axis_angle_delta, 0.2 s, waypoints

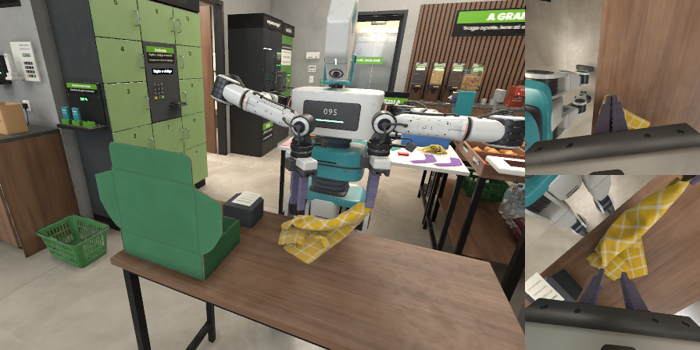R 375 -31 133, 0 0 -100, 70 71 0, 39. L 305 185 151, 0 0 -100, 96 29 0, 2. Base. Camera 1186 205 558, -85 -38 -36, -42 91 2

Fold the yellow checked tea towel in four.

right position: 2.9 1.9 -0.1; rotation: 0.00 0.00 1.00 6.5
left position: 0.0 0.0 0.0; gripper: 0.2
base: 0.0 0.0 0.0
